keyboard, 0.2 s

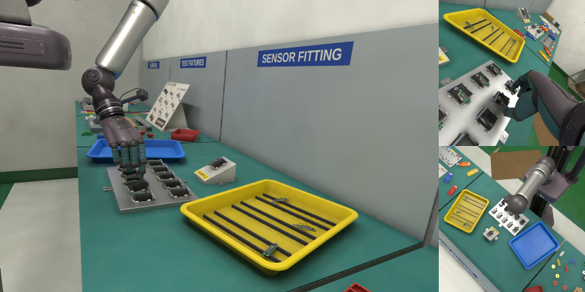R -191 229 642, 9 99 8, 68 0 -73, 27, tips 15 18 124, 15 76 125, 6 43 74, -10 40 67, -21 39 60. Base. Camera 1096, 2 23 97, 100 -7 0

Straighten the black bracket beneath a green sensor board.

> d1 f3 w1
